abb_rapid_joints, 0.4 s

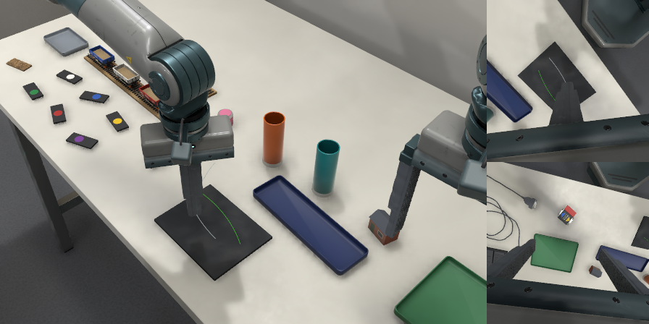R joints 121 57 -107 97 108 -98 39, 579 -395 245, 0 0 -100, 0 100 0, 128. L joints 105 14 -105 106 -79 75 -37, 523 -16 83, 0 0 -100, -81 58 1, 0. Torso joints 609. Camera 166 -479 737, 52 50 -69, 69 -72 -1
T_ROB_R: MoveAbsJ [121.4,56.8,-106.7,97.4,107.9,-97.6,39.3], vmax, fine, tool0;
T_ROB_R: g_MoveTo 128.0;
T_ROB_L: MoveAbsJ [105.0,13.7,-105.4,106.2,-78.9,75.1,-36.6], vmax, fine, tool0;
T_ROB_L: g_MoveTo 0.0;
Set_torso [608.6];

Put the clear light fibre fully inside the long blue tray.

T_ROB_L: MoveAbsJ [102.5,5.3,-105.0,88.1,-76.5,75.7,-29.2], vmax, fine, tool0;
